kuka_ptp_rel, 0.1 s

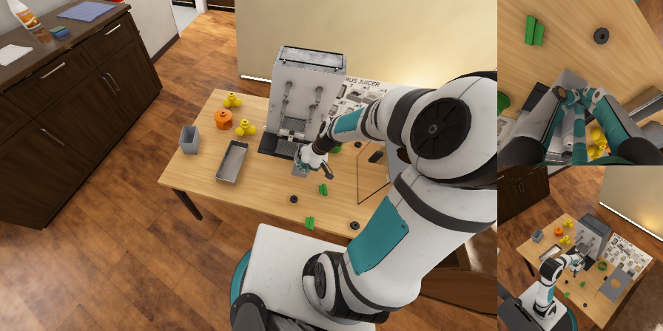R joints -9 14 129 13 34 -75, 468 95 138, 5 13 -99, 28 95 14, 3, tips 0 -7 145, 8 -2 146, 5 7 147, -8 9 146, -12 -2 145. Torso joints 604. Base. Head 16 58. Camera 7 206 815, 51 15 -85, 28 -96 0

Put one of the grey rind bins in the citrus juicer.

PTP_REL {A1 1.44, A2 1.69, A3 -1.93, A4 0.10, A5 0.20, A6 -1.53}
GRIP(26.8)
